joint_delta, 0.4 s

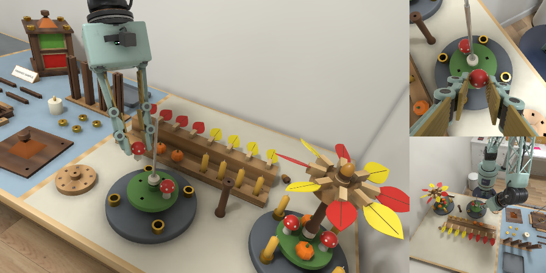R joints -15 36 101 -22 67 157, 689 54 142, -25 -43 -87, -79 61 -7, 30. Torso joints 18. Camera 303 -232 512, 77 26 -58, 42 -90 15

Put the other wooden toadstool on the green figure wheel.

R492534473473583533490
